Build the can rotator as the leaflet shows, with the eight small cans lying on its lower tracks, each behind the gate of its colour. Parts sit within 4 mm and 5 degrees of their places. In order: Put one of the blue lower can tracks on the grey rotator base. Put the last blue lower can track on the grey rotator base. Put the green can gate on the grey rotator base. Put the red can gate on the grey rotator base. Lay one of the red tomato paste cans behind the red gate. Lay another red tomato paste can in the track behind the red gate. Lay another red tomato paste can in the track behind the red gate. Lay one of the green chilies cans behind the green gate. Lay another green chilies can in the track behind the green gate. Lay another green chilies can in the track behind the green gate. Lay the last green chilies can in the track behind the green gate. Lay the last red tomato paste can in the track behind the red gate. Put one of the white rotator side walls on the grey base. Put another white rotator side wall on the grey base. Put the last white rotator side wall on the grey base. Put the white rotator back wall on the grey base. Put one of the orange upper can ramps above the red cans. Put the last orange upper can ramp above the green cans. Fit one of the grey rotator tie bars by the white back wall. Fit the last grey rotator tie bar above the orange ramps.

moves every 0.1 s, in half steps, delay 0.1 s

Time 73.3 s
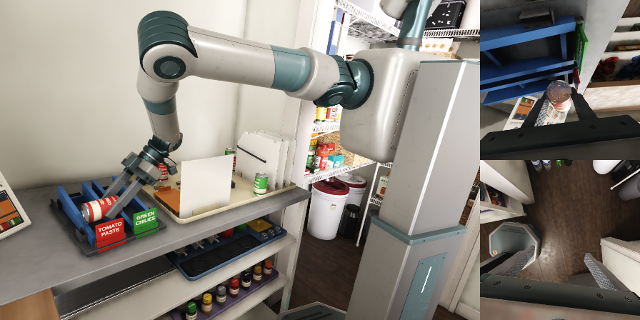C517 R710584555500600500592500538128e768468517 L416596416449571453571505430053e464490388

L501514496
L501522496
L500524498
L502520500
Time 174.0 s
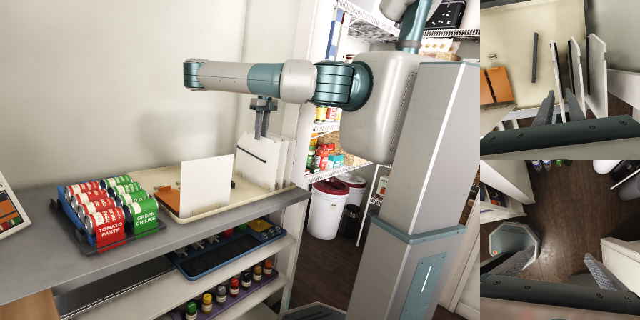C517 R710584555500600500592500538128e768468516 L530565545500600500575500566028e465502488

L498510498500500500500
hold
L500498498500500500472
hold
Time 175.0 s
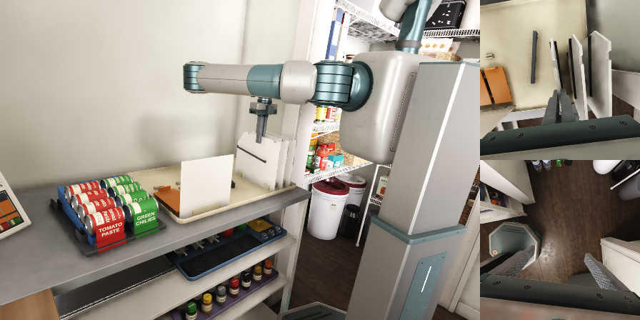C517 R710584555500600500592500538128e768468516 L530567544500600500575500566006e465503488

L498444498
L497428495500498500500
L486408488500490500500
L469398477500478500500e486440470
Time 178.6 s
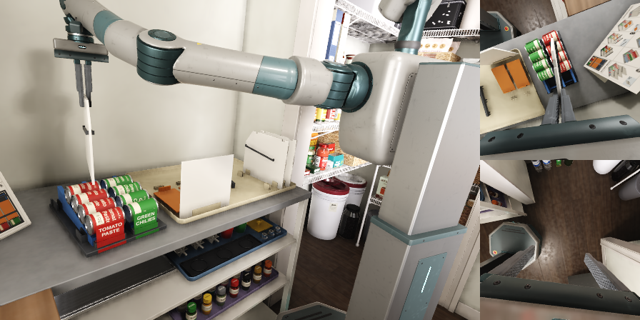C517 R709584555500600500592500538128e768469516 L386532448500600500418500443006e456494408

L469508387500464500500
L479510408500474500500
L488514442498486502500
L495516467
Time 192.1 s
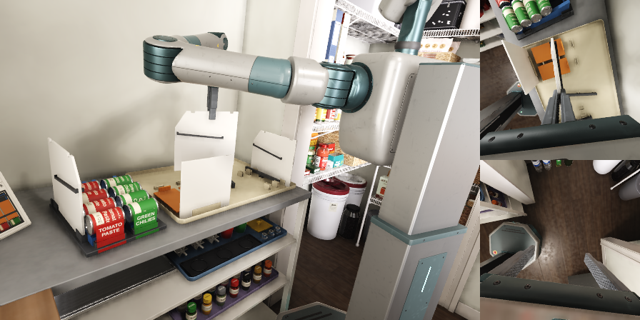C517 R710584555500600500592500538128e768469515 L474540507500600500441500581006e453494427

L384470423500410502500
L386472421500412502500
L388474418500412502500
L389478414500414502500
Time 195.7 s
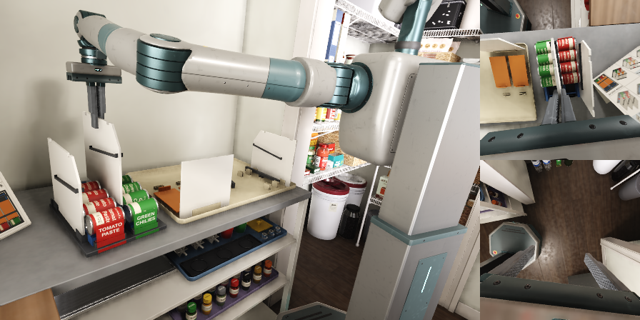C517 R709584555500600500592500538128e768469516 L400547448500600500431500428006e462497392

L503548496
L503538496
L502528498
L502520498
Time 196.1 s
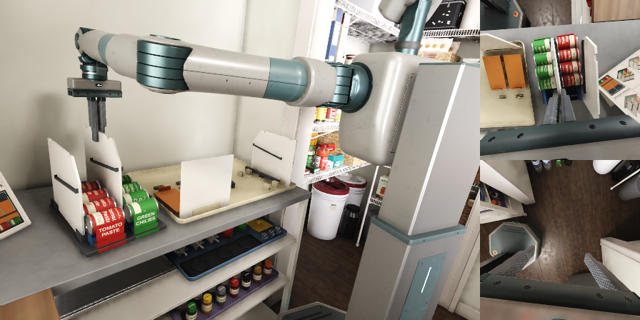C517 R709584555500600500592500538128e768469516 L399557447500600500431500428006e462497391

L502518498
L504518499
L504520499
L505522497
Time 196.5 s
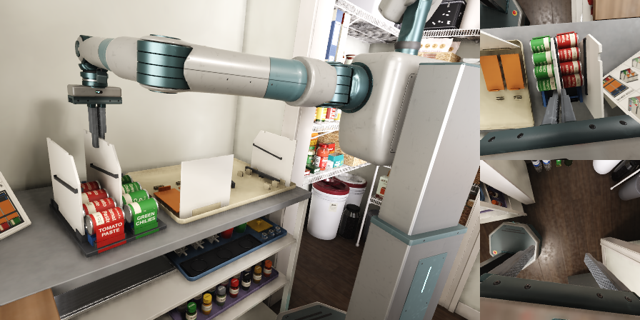C517 R709584555500600500592500538128e768469516 L399560448500600500431500428006e462497391

L505520497
L505514497
hold
hold
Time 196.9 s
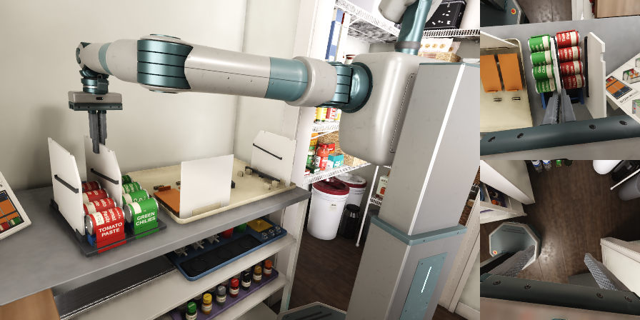C517 R709584555500600500592500538128e768469516 L400564447500600501431500428006e463497390

hold
hold
hold
L505500497500500500518
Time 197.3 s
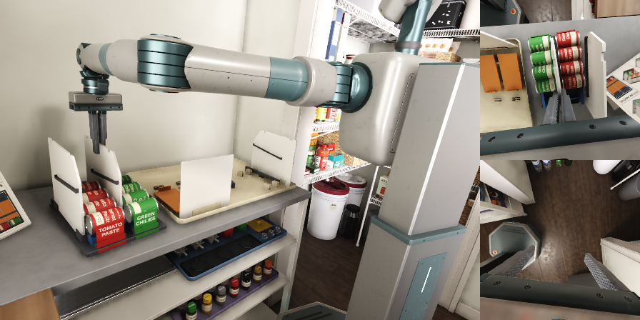C517 R710584555500600500592500538128e768469516 L400564448500600500431500428006e463497390

hold
hold
hold
L502490498
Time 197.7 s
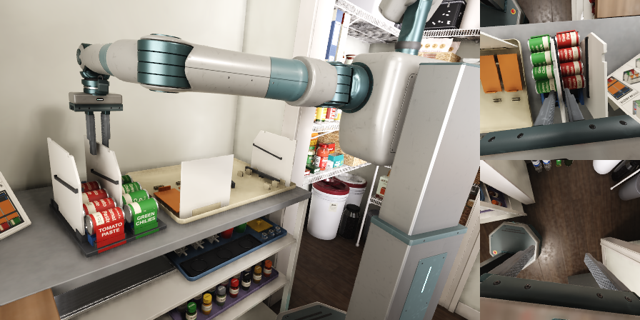C517 R710584555500600500592500538128e768469516 L400565447500600500431500428024e463497390

L502478498
L502460498
L502444498
L506436503
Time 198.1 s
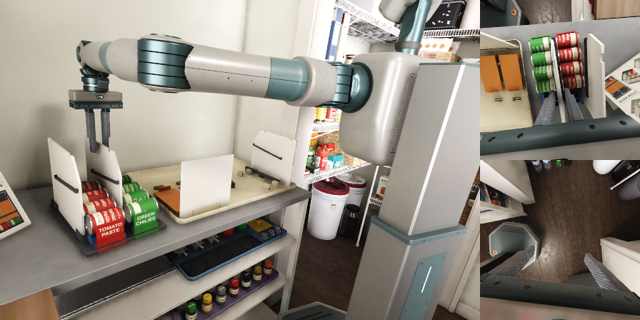C517 R709584555500600500592500538128e768469516 L400562447500600500431500428024e463497390

L513440508
L531450523
L555462540
L577474557500500500504e498506498
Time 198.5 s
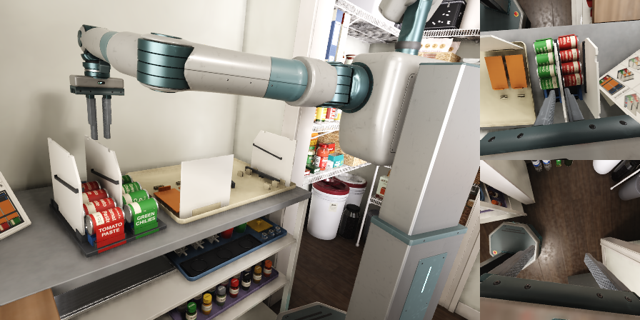C517 R709584555500600500592500538128e768469516 L403552449500600500431500428024e463497390

L597484570
L608492578500500498500
L614498583
L616502583497502495500
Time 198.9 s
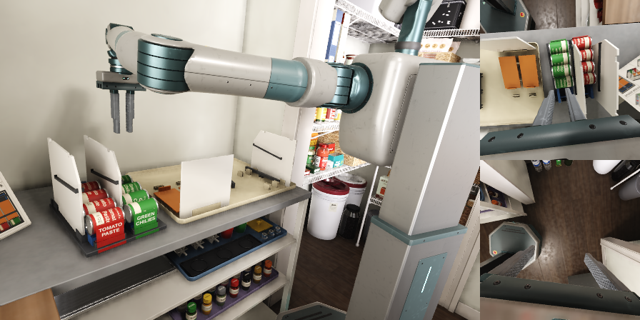C517 R710584555500600500592500538128e768469515 L418549461499600500431500428028e462497391

L616506583495502493500
L616508583493502491500
L616510583493502491500
L616508581493502491500
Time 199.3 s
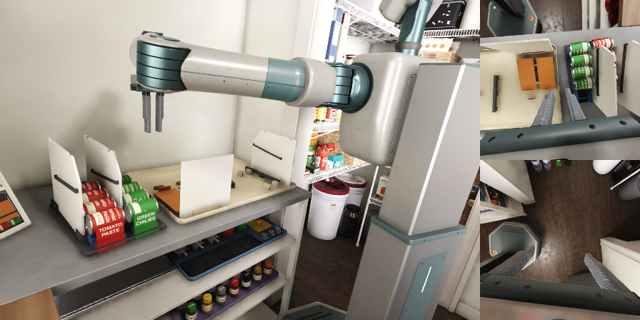C517 R710584555500600500592500538128e768469515 L437550475502600497430499429028e459498399

L616506579493502491500
L616504579491502491500e476504587
Re499500504 L616504579491502491500e476500598
L616502579491502489500e481500606
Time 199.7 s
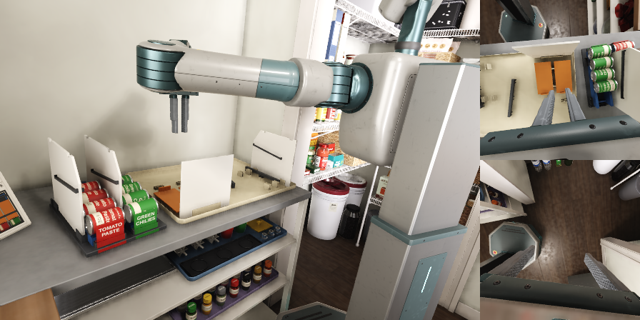C517 R710584555500600500592500538128e768469516 L457552489506599492429499429028e455498413

L616500579490502488500e484502613
L616496579490502488500e487502619
L616494579490502488500
L616492579490502488500
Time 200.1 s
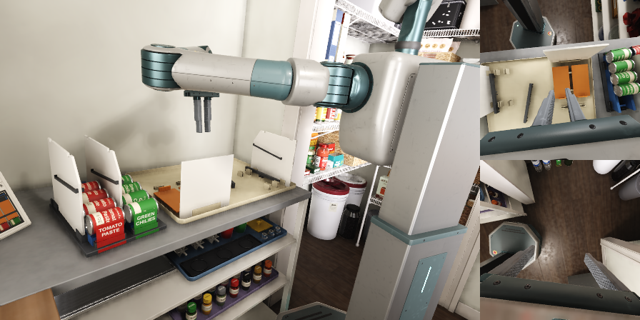C517 R710584555500600500592500538128e768469516 L476552503512598486428499430028e452499433

L616494579490502488500
L614494581490502488500
L614494583490502488500
L611496584491502489500e526500635
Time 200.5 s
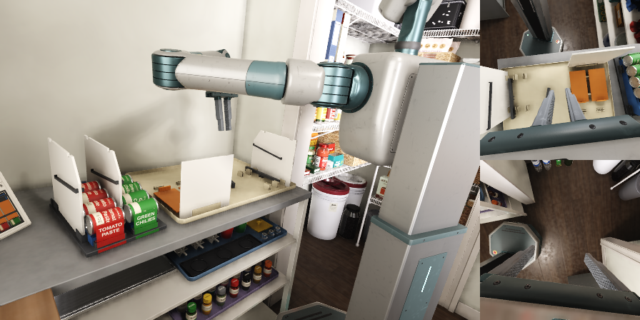C517 R710584555500600500592500538128e768469515 L493551515517596480427499431028e453499450

L611498584491502489500e534498634
L609498584491502489500
L609500586491502491500
L609502586491502491500
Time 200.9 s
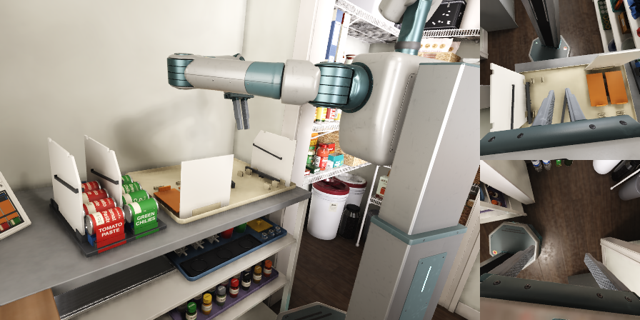C517 R710584555500600500592500538128e767469515 L512551530523594474427499432028e458499472

L607506588493502491500
L607506588493502491500
L605508587495502491500
L601508585495500493500
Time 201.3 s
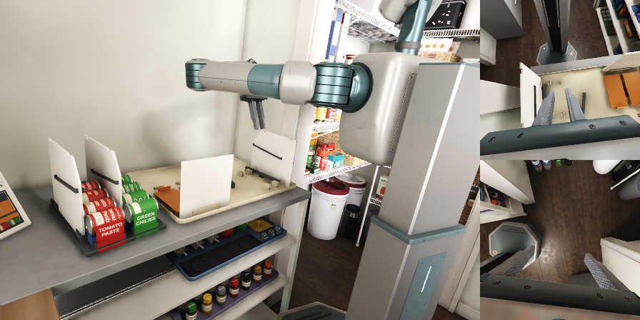C517 R710584555500600500592500538128e767468515 L532552547528590468425499433028e472501498

L592512578497500494500
L574512563
L552512544499500496500
L531510525500500498500
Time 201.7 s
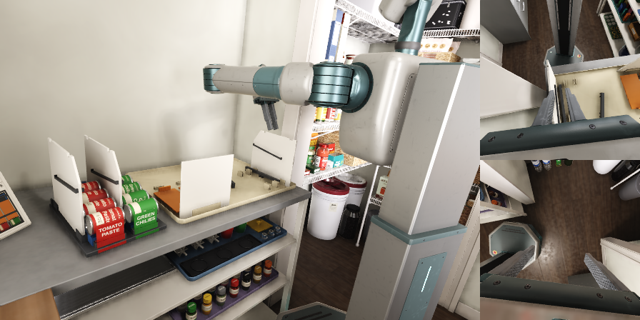C517 R710584555500600499592500538128e767468515 L548554560530589465425499434028e483503512

L513506510
hold
hold
hold
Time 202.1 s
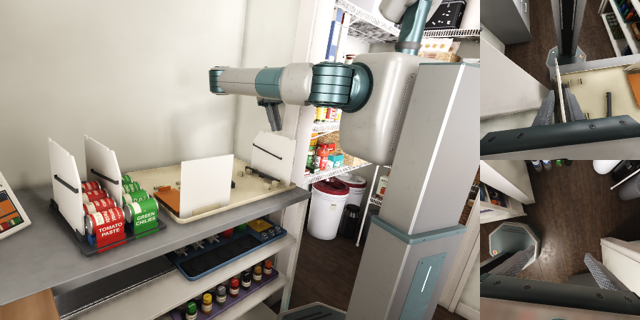C517 R710584555500600500592500538128e767468515 L550555562531588465425500434028e485504514

hold
hold
L497498495
L495500495
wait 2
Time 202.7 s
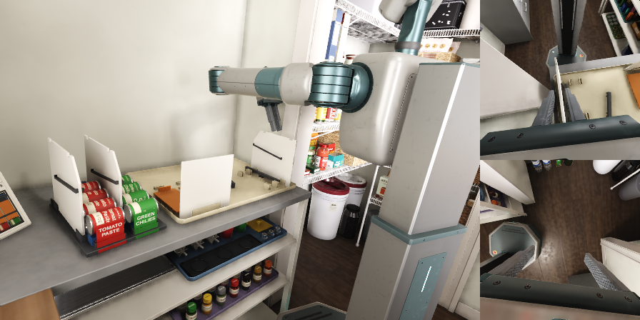C517 R710584555500600500592500538128e767468515 L550555562531588465425500434028e484504513

hold
Re503500508 L503510496
L505524495
L505542495
L503552494
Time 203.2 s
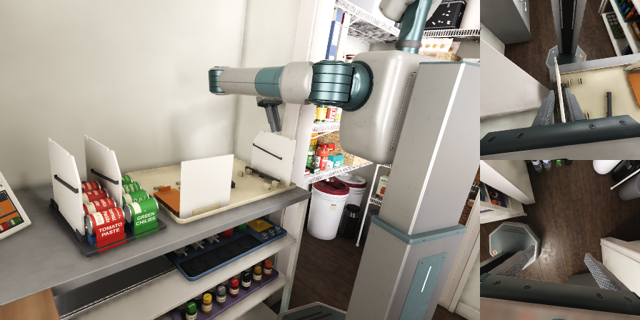C517 R710584555500600500592500538128e768468516 L550557562531588465425500434028e484504513

L501550496
L498538498
L498522498
hold
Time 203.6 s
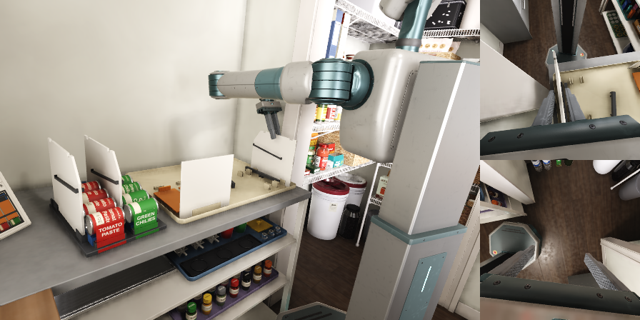C517 R710584555500600499592500538128e768468516 L551565562531588465425500434028e485508513

hold
L500498498500502500472
hold
hold
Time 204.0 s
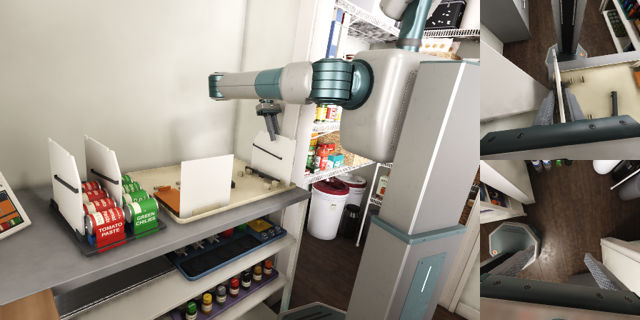C517 R710584555500600500592500538128e768468516 L551566562531588465425500434026e485509513

L499498496
hold
hold
hold
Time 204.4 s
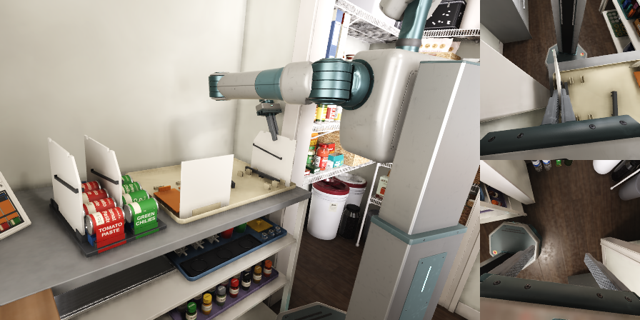C517 R710584555500600500592500538128e768468516 L551566562531588465425500434006e485509513

L498486498
L498470498
L498452498
L497442495
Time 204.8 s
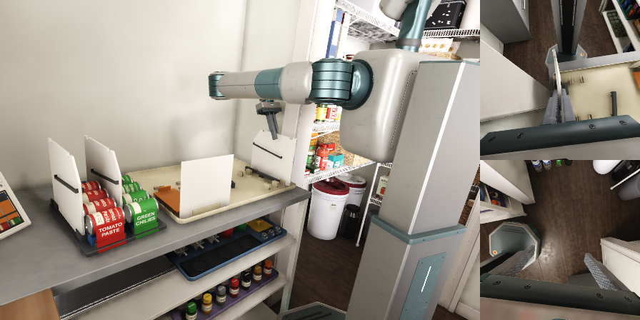C517 R710584555500600499592500538128e768468516 L551564562531588465425500434006e485509513

L490442488502504500500
L477446479504508499500
L453454459510516497500
L431462442517528496500
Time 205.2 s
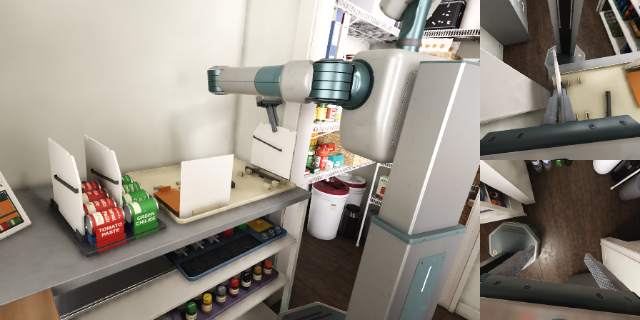C517 R710584555500600500592500538128e768468516 L549555560530589465423501436006e483504512

L409468427523540495500
L396474419525548495500e428476407
L390478418527556496500e426466393
L388480418529562496500e431470387
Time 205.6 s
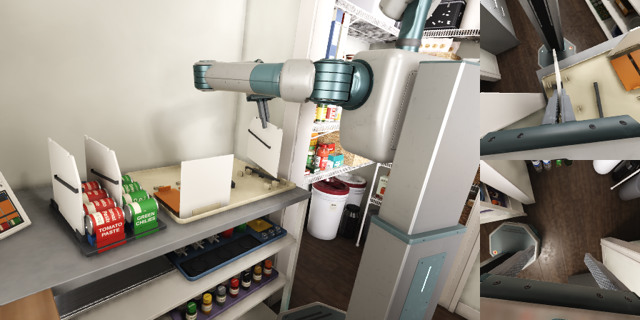C517 R710584555500600500592500538128e768468516 L534551548525592471411510456006e472501499

L386482421531568498500e435484384
L382486423530574500500e444496383
L379484427530578502500e450496380
L379484428530582504500e457496377
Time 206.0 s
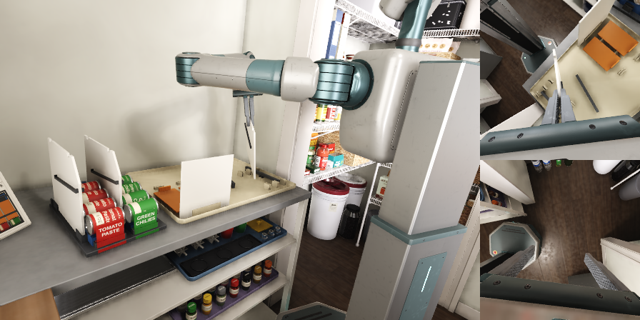C517 R710584555500600500592500538128e768468516 L514548536516597480401516497006e461497480

L378484434527584506500e463496376
L379484439527586508500e471500379
L379484443525586512500e478500382
L380482445522586513500e484494381
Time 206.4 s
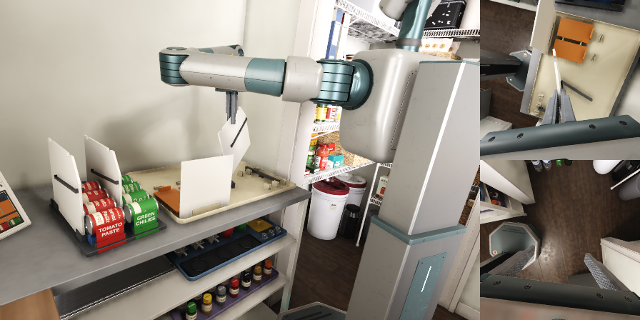C517 R710584555500600500592500538128e768468516 L494546525505599491412509547006e454496459

L380482445520586517500
L382480445518588519500
L383480441515588522500
L384478437513586524500
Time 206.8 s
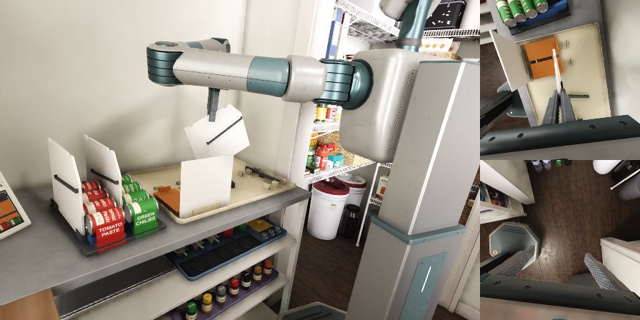C517 R710584555500600500592500538128e768468516 L471543515493600505452492587006e452496433

L385478429509586525500
L387476424508584527500
L393476416506582529500
L395474413503578533500
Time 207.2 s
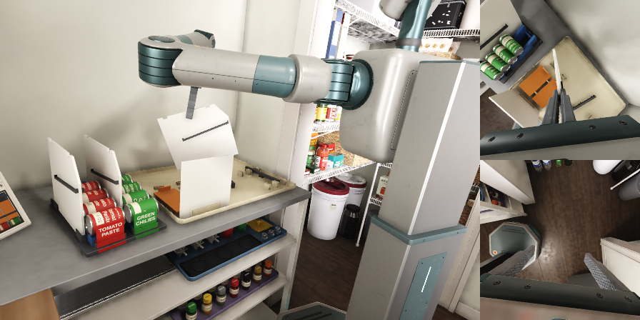C517 R710584555500600500592500538128e768468516 L451540503482597516501484599006e455495410

L400474407500574532500
L404476404498570532500
L407476400498564532500
L411478399498560530500
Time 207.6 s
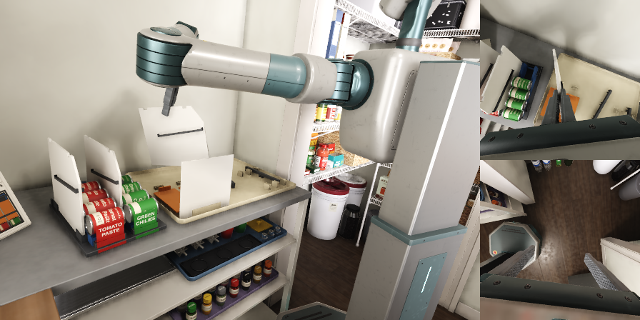C517 R710584555500600500592500538128e768468516 L434537487473593526544488589006e464494388

L415478397496552528500e558500401
L423482402495542523500
L437486416496530518500
L455494435496518512500
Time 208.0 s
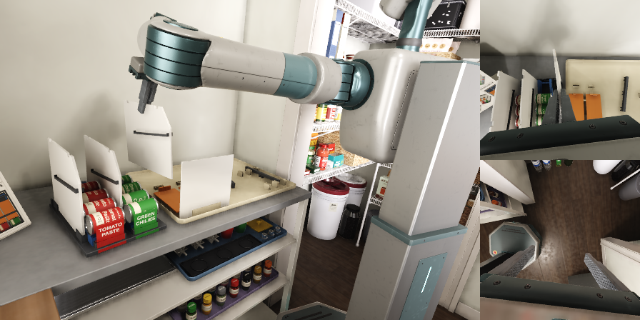C517 R710584555500600500592500538128e768468516 L422534473468589532566497575006e471494376

L473500460499508506500
L487504478
L497504490
hold
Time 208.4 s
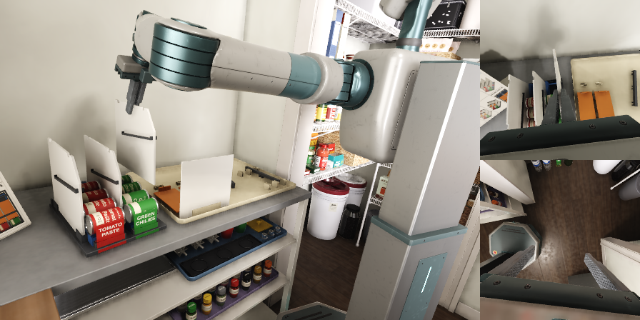C517 R710584555500600500592500538128e768469517 L417535466466588533570500572006e475493370

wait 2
L502496498
hold
L504496499
hold
L506496499
hold
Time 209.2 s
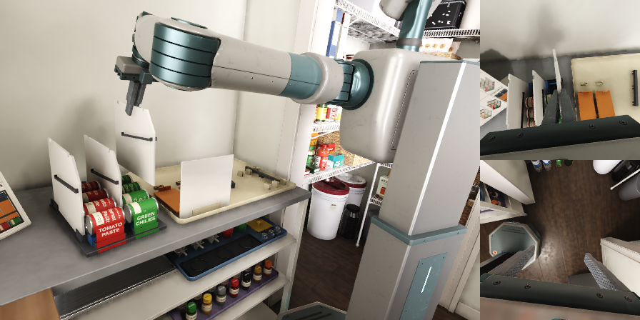C517 R709584555500600500592500538128e768468517 L417535466466588533570500572006e476493369

hold
hold
L500494502
L497496506
L497498508
